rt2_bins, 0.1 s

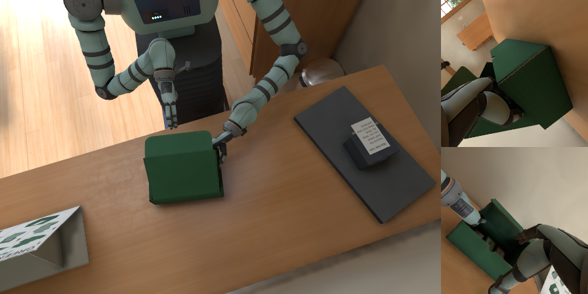R 383 -57 148, 46 -4 -89, 88 -10 46, 81, tips 13 -11 103, 18 89 104, 3 90 105. L 561 45 87, 97 -17 -19, 17 99 -1, 0, tips 12 -33 104, 17 -43 104, 3 -43 104. Base. Camera 825 31 983, -34 4 -94, 20 98 -3

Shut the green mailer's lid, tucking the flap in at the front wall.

0 132 136 141 126 132 130 0 128 128 128 128 128 128 128 128 128 128 128 128 128 128 128 255 128 128 128 128 128 128 128 128 128 128 128 128
